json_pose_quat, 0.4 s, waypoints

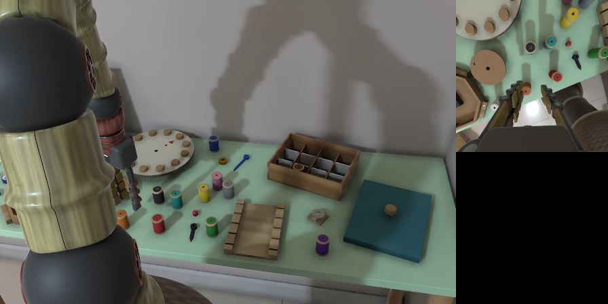R 460 257 91, 0 -1 -100, -25 -97 1, 43. Base. Camera -217 -280 843, 74 29 -61, 33 -94 -5
{"arm": {"position": [0.460, 0.257, 0.091], "rotation": [0.004, 0.992, -0.129, 0.002], "gripper": 0.043}, "base": [0.000, 0.000, 0.000]}

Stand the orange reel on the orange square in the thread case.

{"arm": {"position": [0.447, 0.278, 0.089], "rotation": [-0.003, 0.992, -0.128, -0.005]}}
